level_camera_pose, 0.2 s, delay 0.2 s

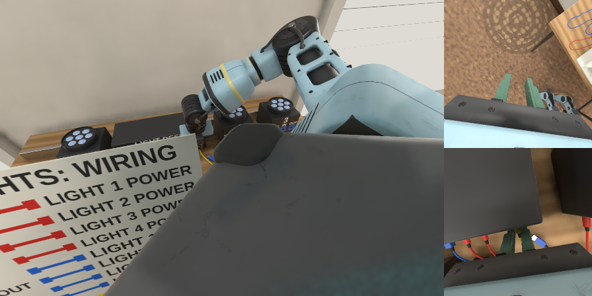R -96 518 482, -6 97 22, 96 0 27, 13. L -465 234 -460, -29 94 18, 54 0 84, 30. Base. Head -58 48. Camera 566, 0 74 67, 100 0 0
R476630371494597522596500527013 L384559135471594518554500584030 B500500500 E500500

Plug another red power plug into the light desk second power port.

R476627370494597522596500527022
